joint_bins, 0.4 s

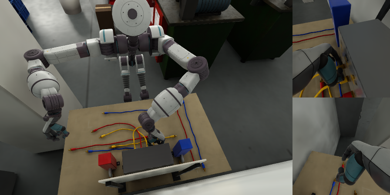R joints 132 81 -97 110 -112 81 -43, 719 -528 206, 50 35 -79, -1 -91 -41, 16, tips 24 33 133, 25 84 135, 9 54 93. L joints 135 19 -120 92 -101 76 -4, 838 30 69, 40 -31 -86, 0 -94 35, 1, tips 21 -42 133, 28 -71 137, 9 -56 78. Torso joints 389. Base. Camera 1072 -98 1069, -54 13 -83, 19 98 3

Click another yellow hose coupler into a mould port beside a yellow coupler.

128 129 128 129 128 128 128 36 128 128 128 128 128 128 128 128 128 129 129 128 133 127 129 131 0 128 128 128 128 128 128 128 128 128 128 128 128 128
